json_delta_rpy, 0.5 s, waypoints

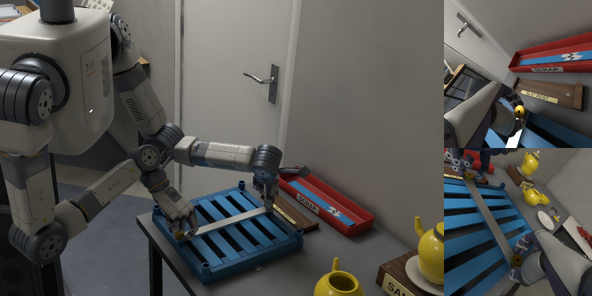R 310 55 821, 0 1 -100, 94 -33 0, 34, tips 15 22 125, 24 71 125, 6 71 125, -10 40 62, -22 40 57. L 532 247 822, 0 0 -100, 0 -100 0, 20, tips 15 -28 124, 23 -63 125, 6 -63 125, -10 -40 62, -21 -40 56. Base. Camera 569 -1024 1663, -13 88 -47, 98 17 5

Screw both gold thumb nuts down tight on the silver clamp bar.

{"right": {"position": {"x": -0.3, "y": -0.7, "z": -0.5}, "rotation": {"roll": -0.5, "pitch": 0.1, "yaw": 67.9}, "thumb": {"thumb_x": 0.0, "thumb_y": 0.4, "thumb_z": 0.0}, "index": {"index_x": 0.0, "index_y": 0.3, "index_z": 0.0}, "middle": {"middle_x": 0.0, "middle_y": 0.5, "middle_z": 0.0}, "ring": {"ring_x": 0.1, "ring_y": 0.0, "ring_z": 3.9}, "little": {"little_x": 0.8, "little_y": -1.0, "little_z": 2.6}}, "left": {"position": {"x": 0.2, "y": 0.1, "z": 0.1}, "rotation": {"roll": 0.4, "pitch": -0.3, "yaw": -68.4}, "grip": 0.05, "thumb": {"thumb_x": 2.2, "thumb_y": -23.6, "thumb_z": -7.8}, "index": {"index_x": -1.1, "index_y": 9.7, "index_z": -3.0}, "middle": {"middle_x": -0.1, "middle_y": 10.7, "middle_z": -3.9}, "ring": {"ring_x": 0.0, "ring_y": 0.0, "ring_z": -3.9}, "little": {"little_x": -0.4, "little_y": -1.1, "little_z": -4.1}}, "base": {"forward": 0.0, "left": 0.1, "turn_left": 0.0}}
